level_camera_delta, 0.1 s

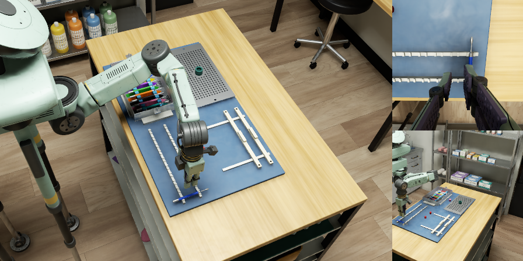R 49 1199 727, -1 100 1, 41 1 -91, 20. Base. Camera 1289, 5 79 61, 100 -6 0

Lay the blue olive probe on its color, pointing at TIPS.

R509523477499500499500 B500500500
